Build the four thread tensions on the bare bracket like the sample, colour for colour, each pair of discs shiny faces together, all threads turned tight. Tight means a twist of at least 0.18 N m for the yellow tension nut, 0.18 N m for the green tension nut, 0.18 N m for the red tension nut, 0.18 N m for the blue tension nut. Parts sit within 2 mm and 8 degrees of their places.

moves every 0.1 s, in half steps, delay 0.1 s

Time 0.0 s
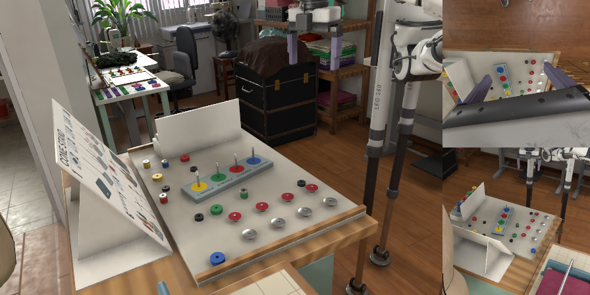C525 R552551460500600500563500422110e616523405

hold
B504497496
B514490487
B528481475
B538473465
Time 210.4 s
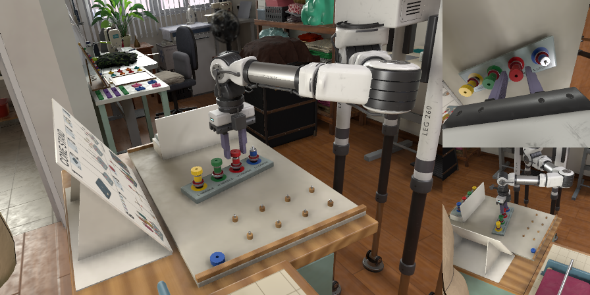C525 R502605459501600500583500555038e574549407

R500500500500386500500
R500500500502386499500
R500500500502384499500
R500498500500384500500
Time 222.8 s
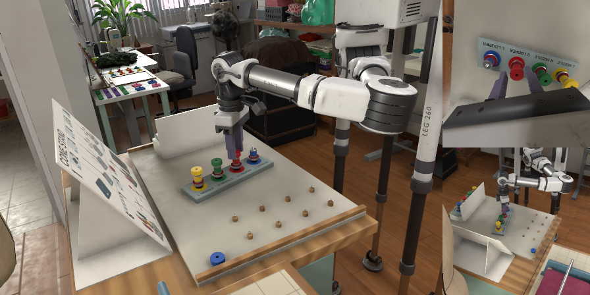C525 R502604459500600500455500411037e573559406

R499500498500490500500
R500500500500452500500e497502499
R500500500500410500500
R500500500500388500500
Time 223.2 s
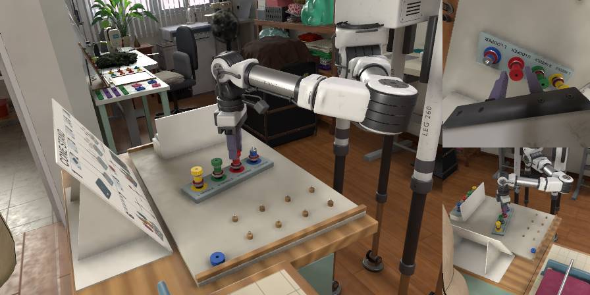C525 R502604459500600500477500403037e573559406

R500500500500382500500
R500500500502382499500
R500500500502382499500
R500500500500382500500
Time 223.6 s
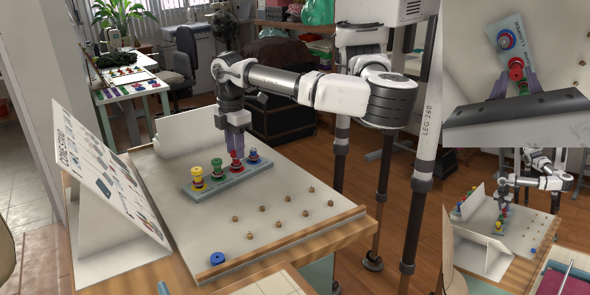C525 R502605459500600500558500418037e573556406

R501500502500382500500e501488502
R503500501500382500500
R500498500502382499500
R500498500502382499500e502490499
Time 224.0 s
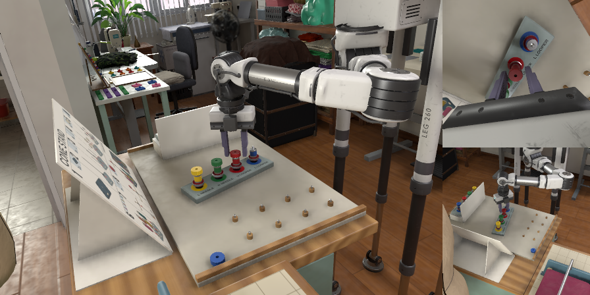C525 R502605459501600500600499501037e574552406

R500500500500382500500
R500502500500382500500
R500502500500382500500
R500498500500382500500
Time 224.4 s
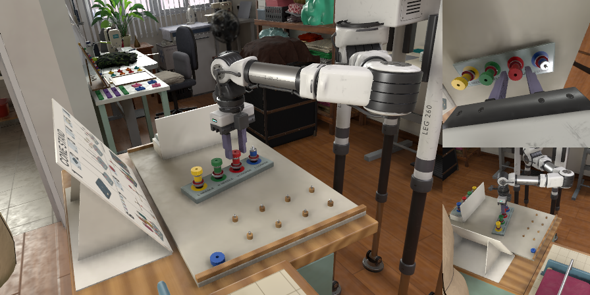C525 R502605459500600500565499576037e574549406

R500498500500382500500
R500500500500382500500
R500500500500382500500
R498500501500382500500e503486501
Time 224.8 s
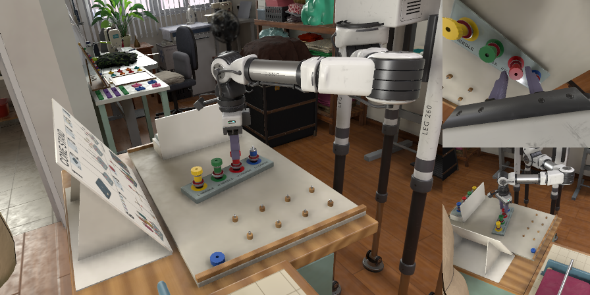C525 R502605459500600500495500600037e575545407

R500500500500382500500
R500500500500382500500
R500500500500382500500
R500500500501382502500
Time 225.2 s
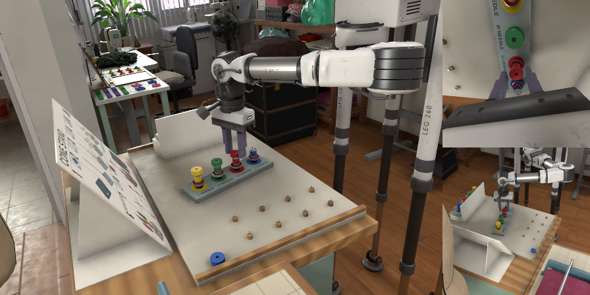C525 R502605459500600500421500562037e575541407

R500500500501382502500
R500500500502382499500
R500500500502390499463
R500500500500430500500
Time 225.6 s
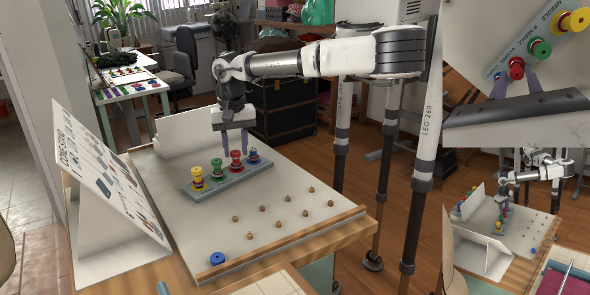C525 R502605459500600500402500481037e576535409

R500500500500474500500
hold
hold
hold
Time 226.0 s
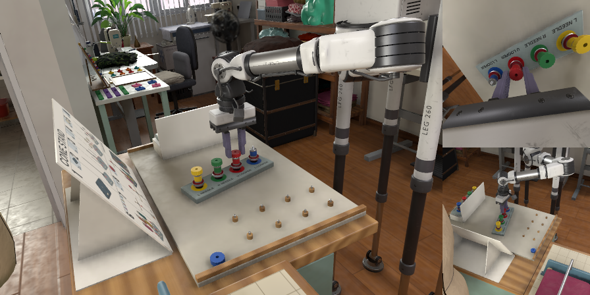C525 R502605459499600500408499461028e576532410

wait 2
R503500501500546500500e500518496
R503500501500592500500
R503500501500614500500
R503500501500616500500
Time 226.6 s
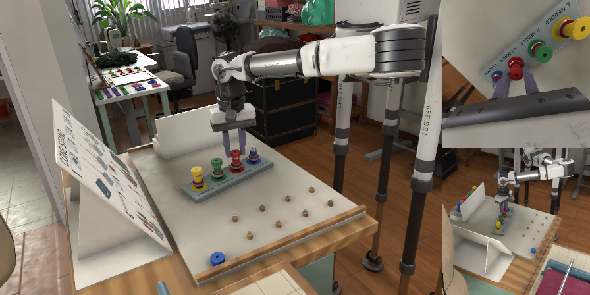C525 R502605459499600500400499492028e576535409

R503500501498616501500
R503500501498616501500e497532495
R503498501500616500500
R503498501500618500500
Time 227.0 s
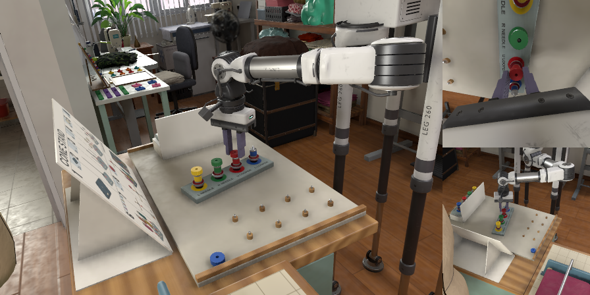C525 R502605459499600500426499568028e575541408

R503498501500618500500
R503498501500616500500
R503498501499616498500
R503498501498616501500
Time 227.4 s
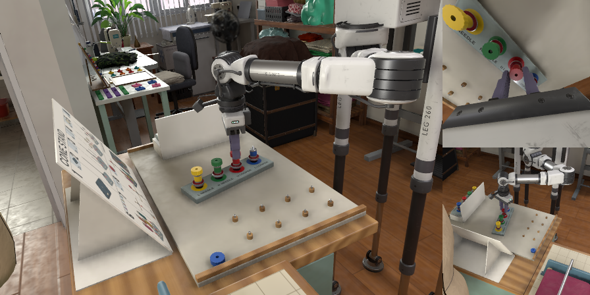C525 R502605459500600501501499600028e575546407

R503498501498616501500
R503498501500616500500e496526497
R503498501499618498500
R503498501497618499500
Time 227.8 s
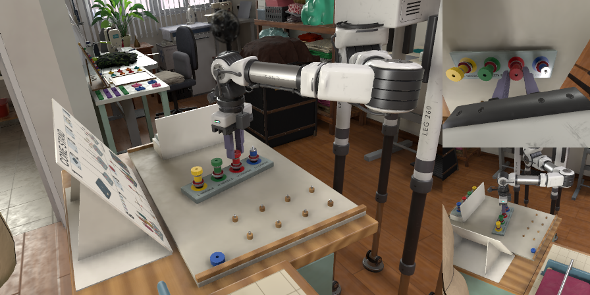C525 R502605459500600501574500567028e575550406

R503498501498616501500
R503498501500616500500
R503498501500618500500
R503498501500618500500
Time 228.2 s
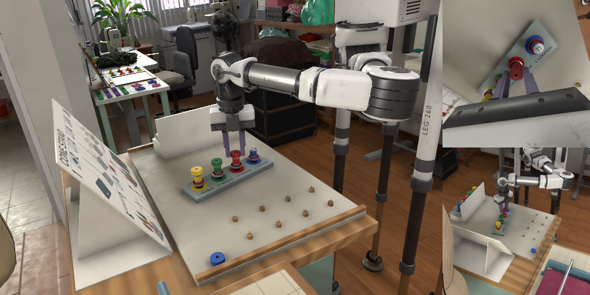C525 R502605459500600500600500490028e574553406

R503498501500616500500
R503498501500616500500e498518501
R502498499498618501500
R502498499498612501500
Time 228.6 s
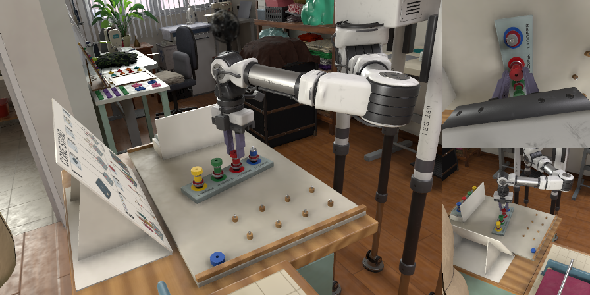C525 R502605459500600500560500420028e573556406

R500498500498590501500
R500498500500562500500
R500498500500534500500
hold
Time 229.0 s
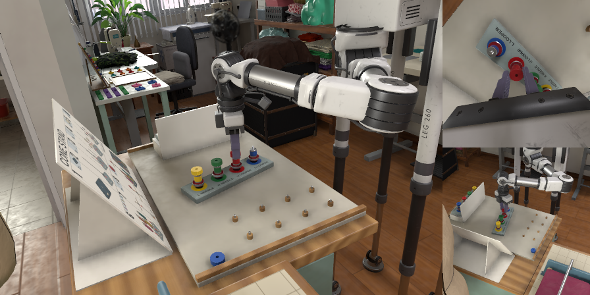C525 R502605459500600500500500400028e573558406

hold
R500500500500522500500
R500500500500538500500
R500500500500530500500
